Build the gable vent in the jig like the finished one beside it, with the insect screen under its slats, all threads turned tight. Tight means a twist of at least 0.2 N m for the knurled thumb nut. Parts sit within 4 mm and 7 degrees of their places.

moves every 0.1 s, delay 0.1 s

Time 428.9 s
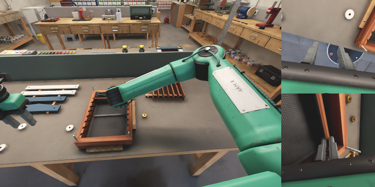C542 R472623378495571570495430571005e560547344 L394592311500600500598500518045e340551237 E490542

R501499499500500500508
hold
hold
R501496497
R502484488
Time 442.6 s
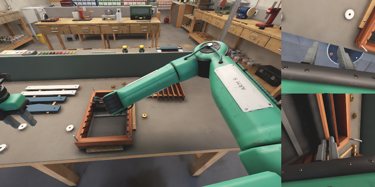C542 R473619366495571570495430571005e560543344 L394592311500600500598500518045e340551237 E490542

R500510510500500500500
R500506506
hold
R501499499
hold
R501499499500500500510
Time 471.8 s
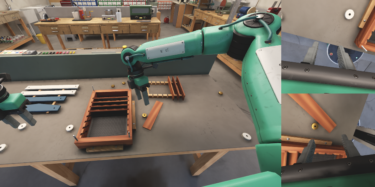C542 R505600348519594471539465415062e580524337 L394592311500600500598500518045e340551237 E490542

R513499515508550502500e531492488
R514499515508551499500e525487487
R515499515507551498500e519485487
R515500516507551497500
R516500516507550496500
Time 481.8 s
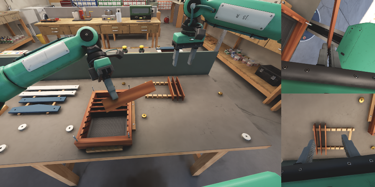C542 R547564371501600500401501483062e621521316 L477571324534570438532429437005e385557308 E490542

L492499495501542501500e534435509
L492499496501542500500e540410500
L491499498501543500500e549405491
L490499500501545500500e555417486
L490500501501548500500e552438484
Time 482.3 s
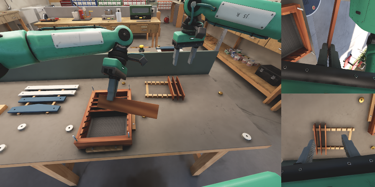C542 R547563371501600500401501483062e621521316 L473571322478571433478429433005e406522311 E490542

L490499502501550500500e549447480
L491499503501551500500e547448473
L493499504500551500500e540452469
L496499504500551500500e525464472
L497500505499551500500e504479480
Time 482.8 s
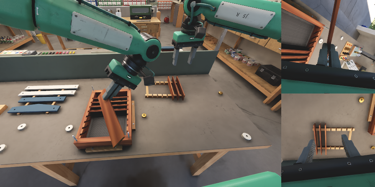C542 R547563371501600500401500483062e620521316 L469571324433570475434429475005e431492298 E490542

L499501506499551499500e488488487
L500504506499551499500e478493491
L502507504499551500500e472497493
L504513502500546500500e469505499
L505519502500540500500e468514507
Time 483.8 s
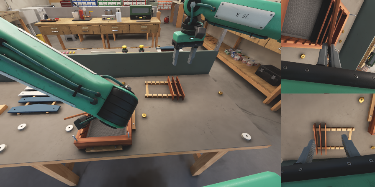C542 R547563371501600500401500483062e620521316 L473586328476570567477429567005e411493295 E490542

L502536501500516499500
L500536504500507500500
L500534506
L499524504
L499510501
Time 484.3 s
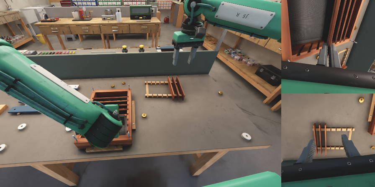C542 R547563371501600500401500483062e621521316 L474605330494571571495429570005e408506303 E490542

hold
hold
L499500500
L499503505
L499506510
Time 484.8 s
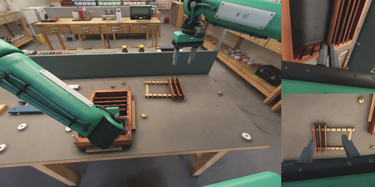C542 R547563371501600500401500483062e621521317 L474608331494571571495429570005e408508305 E490542

L498507513499499501500
L498507513
L499506510
L499505506
L500504501500501501500
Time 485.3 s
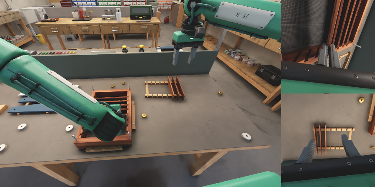C542 R547563371501600500401500483062e620521316 L474612337493571570495430571005e409511307 E490542

L501503499500502502500
L501503500
L501504502
L500504501500498498500
L499503500500497496500
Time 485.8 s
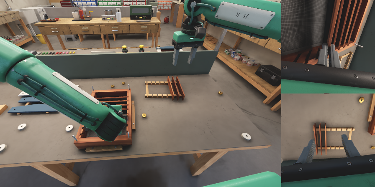C542 R547563371501600500401500483062e620521316 L474614339492571570497429571005e410512308 E490542

L499502500500499496500
L499502501
L498504504500501499500
L498507507
L498509509
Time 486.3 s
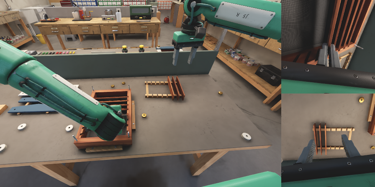C542 R547563371501600500401500483062e621521317 L474616341495571570494429571005e408515309 E490542

L498510510500501500500
L498510510
L498509509
L499505505500500499500
hold
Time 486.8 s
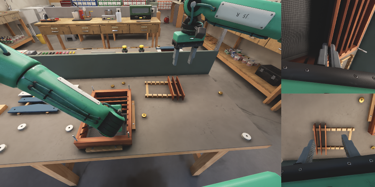C542 R547563371501600500401500483062e621521316 L473621345495571570494430571005e408519310 E490542

hold
L500499499
L500499499500500500510
L499499499500500500508
L499499499
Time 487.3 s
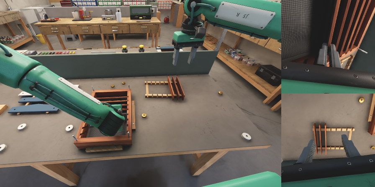C542 R547563371501600500401500483062e621521316 L474622346496571570494430571015e408519310 E490542

hold
R499499499501496500464 L500497497
R499499502500479500500 L500484487
R500499505500461500500 L500469477
R500499506500452499500 L496456476
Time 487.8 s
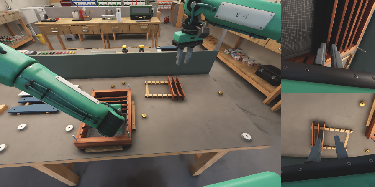C542 R547563372500600500407500464026e621522317 L474617343496571570494430571013e407517309 E490542

R500499506500450499500e496506506 L489452480499497499506
R500499507500450499500e495504506 L477463485497487495500
R500499507499449500500e495505506 L467478487495477490505
R500499508499449499500 L458490488494472488500
R500500508500449499500 L454493489494471488505
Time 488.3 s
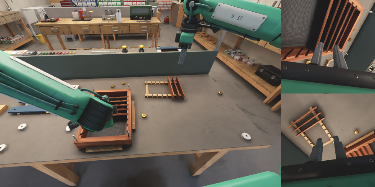C542 R548563377500600500471500404026e619525320 L463600335488575565472435571024e397503297 E490542

R499499507500449500500 L453494488493471488500
R500499506500449500500 L453494487493471488506
R500499506500449499500e494504506 L454494487494471487500
R501500507500450499500e495504505 L454495487494471488505
R501508507500451499500e495506506 L455494487493471488500
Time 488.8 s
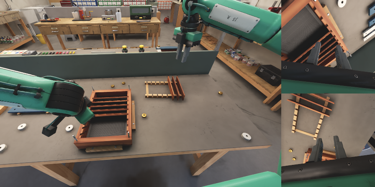C542 R548563381500600500559500419026e618529322 L439597329477586545426455550040e374506281 E490542

R501519506499453499500 L456494487493471488505e460522463
R501533505499459499500 L456494487493471488500e462526462
R501546505500466500500 L456494488493471488500e464532462
R501557505500470500500 L457493488493472488500e468534462
R501558504500474500500 L458494488493472488500
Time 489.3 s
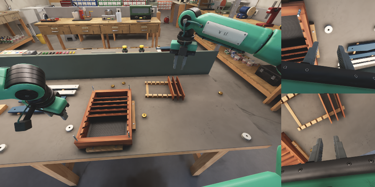C542 R549579384500600500598500480026e618536324 L415594323481596521403478508045e354518260 E490542

R501537502500484500500 L458493488494472489500
R501513499501494500500 L458493488494471489500
R500499498501499500500 L458492488493471488500
L461493489494474489500
L475496494496483493500
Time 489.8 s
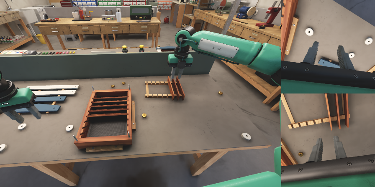C542 R549592385500600500600500500026e620543325 L393591317497600503409498459045e343532240 E490542

hold
hold
L502498499
R501503500
R503521505
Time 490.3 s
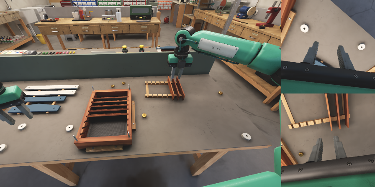C542 R549592385500600500600500499026e619543325 L388591316500600500413500450045e341536235 E490542

R507540511
R509551514
R508549513
R505543507
R502536503500500500500e495513504
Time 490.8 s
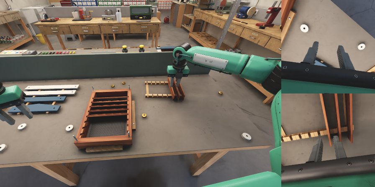C542 R552614391500600500600500499026e619551326 L388591316500600500413500450045e341536235 E490542

R501526500 Le501496502
R501516499
R501507499 L501499499
hold
R500499499
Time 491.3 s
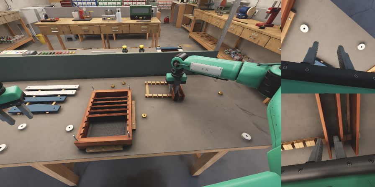C542 R553624392500600500600500499026e618555327 L389591316500600500413500450045e341535235 E490542

hold
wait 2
R501499499500500501474
hold
R500499499500500500500
hold
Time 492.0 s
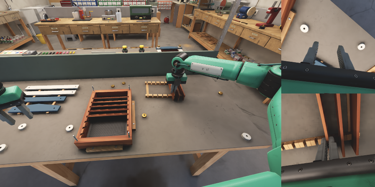C542 R552624392500600500600500499005e618556327 L389591316500600500413500450045e341535235 E490542

hold
hold
R501492499
R501478499
R498463496501499500500
R492453491502496499500
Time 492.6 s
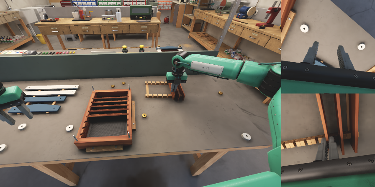C542 R552621392500600500600500499005e618554327 L389591316500600500413500450045e341535235 E490542

R481458481504490496500
R469474469508481492500
R459488461510474489500
R454494457511471489500
R452495456511471489500e473486514
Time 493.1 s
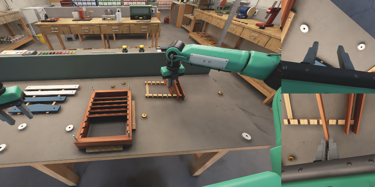C542 R540604380508599512597489524005e616546328 L389591316500600500413500450045e341535235 E490542

R452495455511471489500e469483515
R451494455511472490500
R451494455511472490500
R450494455511471489500
R451494455511472489500
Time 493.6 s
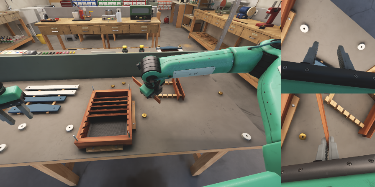C542 R515602357514591538568463563005e599538336 L389591316500600500413500450045e341535235 E490542

R450494455512472490500
R450494455512472490500
R450494455511471489500
R451496456511471489500
R460502464509476491500
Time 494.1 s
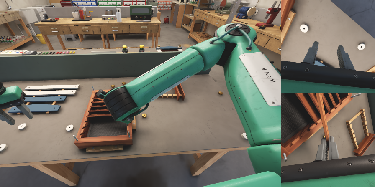C542 R489599334505578562520439576005e565529341 L389591316500600500413500450045e342535235 E490542

R473511477506485495500
R485521490503492498500
R495529500
R500525504
R501513502500500500500
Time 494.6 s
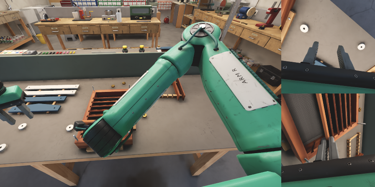C542 R476607325495572570495430571005e544530340 L389591316500600500413500450045e342535236 E490542

hold
hold
hold
R501502505501500502500
R501505509501499503500
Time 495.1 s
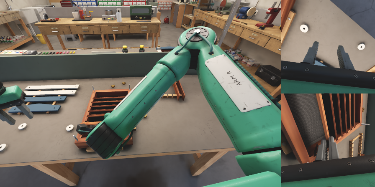C542 R475610325495572570495430572005e543532340 L389591316500600500413500450045e342535236 E490542

R501506509501499502500
R501505506
R501504502500501501500
R502503499500502502500
R503503500500502502500
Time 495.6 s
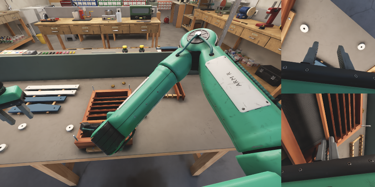C542 R475613329493571570497429571005e545534341 L389591316500600500413500450045e342535235 E490542

R503503502
R502503502500498498500
R501503500500497496500
R501502501500498496500
R500503503500500498500
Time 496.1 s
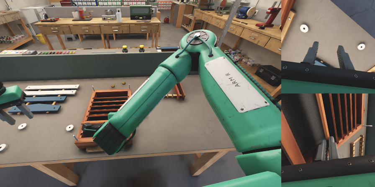C542 R476615330493571571495429570005e545535341 L389591316500600500413500450045e342535235 E490542

R500507507500501499500
R500511511
R500513514500501500500
R500514514
R500509509
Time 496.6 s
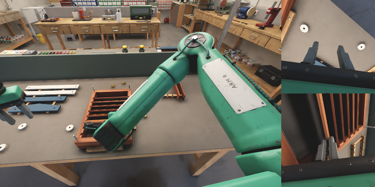C542 R475620334495571571495429570005e545537341 L389591316500600500413500450045e342535236 E490542

R500503503500500500500
hold
hold
R501499499500500500510
R501499499500500500508
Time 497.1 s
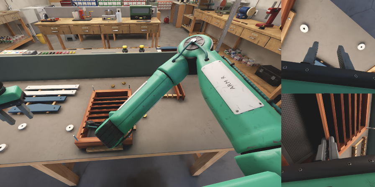C542 R475622337496571571495429571005e545538342 L389591316500600500413500450045e342535235 E490542

hold
hold
R501496497
R502484488e500495499
R503470479e500486497
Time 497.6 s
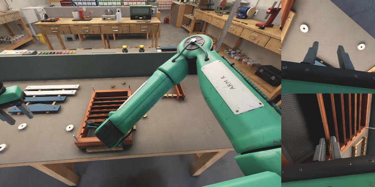C542 R475622337496571571495429571013e545538342 L389591316500600500413500450045e342535235 E490542

R507457480e506476495
R512453490499502501503e518472495
R525463507495511505500e537483499
R538479521492521508500e552499504
R548490530490526510500e562507503
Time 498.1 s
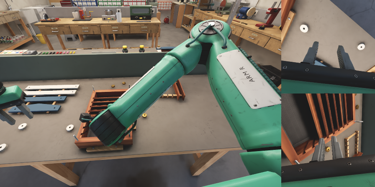C542 R480603332498573569501431573016e553528341 L389591316500600500413500450045e342535236 E490542

R551494533489527510505
R552494534489527511500
R552494534489527511500
R551495533489526510500
R551495533490526510504
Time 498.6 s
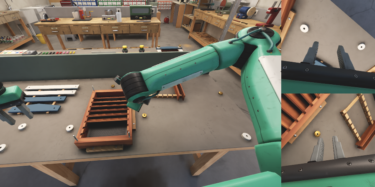C542 R508599350513587548553453571021e593534337 L389591316500600500413500450045e341535235 E490542

R550494533490526510500
R550494533489527510500
R550494533489527510500
R550494533490526511500
R549494533490526511500e528508483
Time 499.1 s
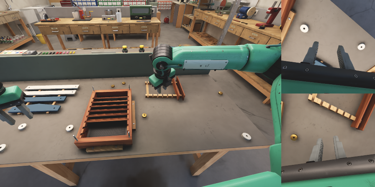C542 R531596366514596525585476547025e613539329 L389591316500600500413500450045e341535235 E490542

R548493533490526510500e521505486
R547493533490526510500e515506490
R544493531490525509500e511508493
R529496519494516506500e505505497
R511498506498506502500e500501500
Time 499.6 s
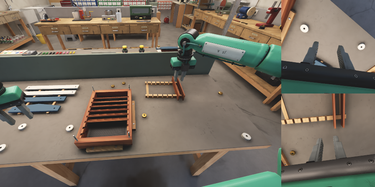C542 R555594384502600502600498505025e624543322 L389591316500600500413500450045e341535235 E490542

hold
hold
hold
hold
hold
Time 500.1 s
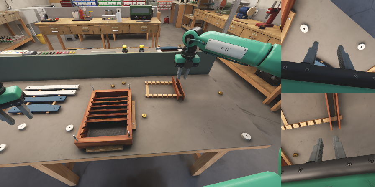C542 R558593386500600500600500499025e624543321 L389591316500600500413500450045e341535235 E490542

R500500499
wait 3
R503520505
R506541511
R507552513
R506548512
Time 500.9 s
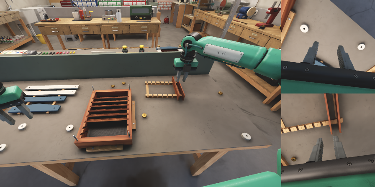C542 R558601388500600500600500499025e624546322 L389591316500600500413500450045e341535235 E490542

R504542507
R502535502e496512504
R501525500e497508503
R501515499e497505502
R500507499 Le501501503
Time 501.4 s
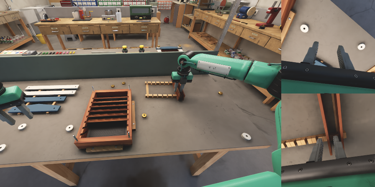C542 R560623391500600500600500499025e623555324 L389591316500600500413500450045e341536235 E490542

hold
hold
hold
R501499499500500500475
hold
hold
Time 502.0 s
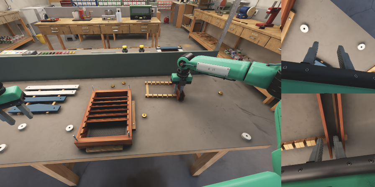C542 R560624391500600500600500499025e622554324 L389591316500600500413500450045e341535235 E490542

hold
hold
R500499499
hold
hold
R500497499
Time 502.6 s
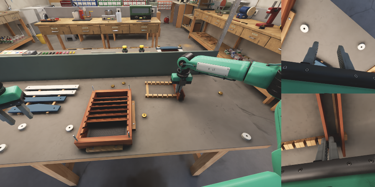C542 R560624391500600500600500499005e622554324 L389591316500600500413500450045e341535235 E490542

R500485499
R499471498
R495457494501498499500
R489453487502495498500
R477465476505487495500
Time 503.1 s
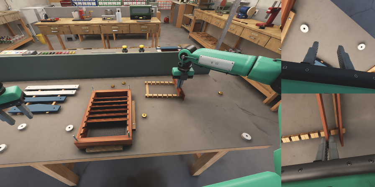C542 R559611390501600501600499501005e623550323 L389591316500600500413500450045e341535235 E490542

R466482466508480492500
R457493459510475490500
R454495457510474490500
R454496456510475490500
R453496456510475491500e472486516
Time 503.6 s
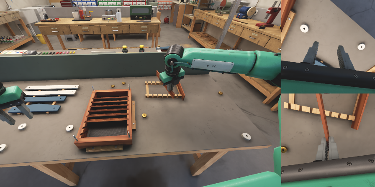C542 R539604371512597519591481538005e619544325 L389591316500600500413500450045e341535235 E490542

R453495455510475491500
R453495455509475490500
R452495456509474490500
R451495456510474490500
R451495455510475491500
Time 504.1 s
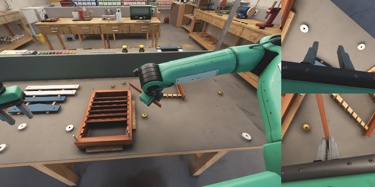C542 R514602349514589543560458568005e600536335 L389591316500600500413500450045e341535235 E490542

R451495454510475491500
R452495454510475491500
R452495455510474490500
R453496457510475490500e423477493
R456499460510476491500e424468482
